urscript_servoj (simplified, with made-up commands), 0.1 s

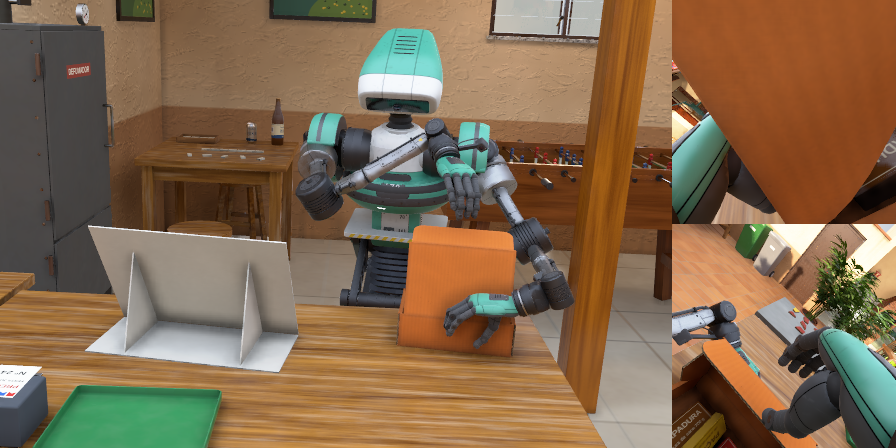R joints 80 -7 -61 101 22 -97 54, 455 204 1075, 30 13 -95, 86 40 32, 53, tips 15 13 125, 21 81 126, 4 81 125, -13 81 122, -28 83 109. L joints 53 30 -19 52 98 -97 -88, 560 227 830, -4 -43 -90, -1 90 -43, 51, tips 15 -14 125, 21 -79 126, 4 -80 126, -13 -80 122, -27 -82 109. Torso joints 218. Base. Camera 2055 233 1461, -95 -19 -26, -21 98 4
right: servoj([1.4026, -0.1287, -1.0726, 1.7640, 0.3776, -1.6917, 0.9448])
right: rq_move(115)
right: set_thumb([0.015, 0.013, 0.125])
right: set_index([0.021, 0.081, 0.126])
right: set_middle([0.004, 0.081, 0.125])
right: set_ring([-0.013, 0.081, 0.122])
right: set_little([-0.028, 0.083, 0.109])
left: servoj([0.9337, 0.5285, -0.3395, 0.9070, 1.7022, -1.6940, -1.5401])
left: rq_move(120)
left: set_thumb([0.015, -0.014, 0.125])
left: set_index([0.021, -0.079, 0.126])
left: set_middle([0.004, -0.080, 0.126])
left: set_ring([-0.013, -0.080, 0.122])
left: set_little([-0.027, -0.082, 0.109])
set_torso([0.218])
set_base([0.000, 0.000, 0.0000])

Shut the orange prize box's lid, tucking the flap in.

right: servoj([1.4931, -0.0843, -1.1426, 1.5971, 0.5336, -1.5431, 0.9602])
right: rq_move(107)
right: set_thumb([0.015, 0.011, 0.125])
right: set_index([0.021, 0.082, 0.126])
right: set_middle([0.004, 0.083, 0.125])
right: set_ring([-0.013, 0.082, 0.122])
right: set_little([-0.028, 0.085, 0.109])
left: servoj([0.9336, 0.5274, -0.3401, 0.9036, 1.7018, -1.6939, -1.5429])
left: rq_move(119)
left: set_ring([-0.012, -0.080, 0.122])
set_base([0.000, 0.000, -0.0003])
